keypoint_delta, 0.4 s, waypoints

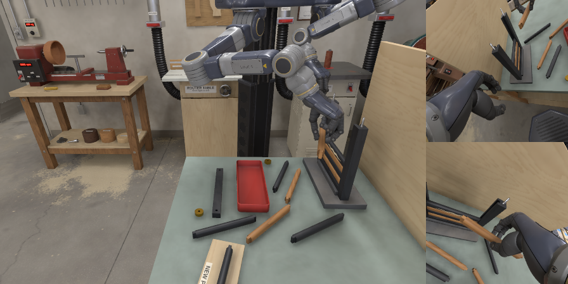R 302 334 647, 0 100 0, 93 0 -36, 12, tips 15 34 125, 24 61 125, 5 60 125, -10 43 56, -22 42 51. L 401 330 1011, 0 100 1, -49 -1 87, 33, tips 15 -23 124, 23 -71 125, 6 -70 125, -10 -41 66, -22 -39 59. Base. Camera 578, -1 47 88, 100 3 0

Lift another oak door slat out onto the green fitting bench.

R475655478513499497489499501t502523492i498491497m500489495r500500500l500500500 L500500500497500504501500496t500500500i500500500m500500500r500500499l500500500 B500500500
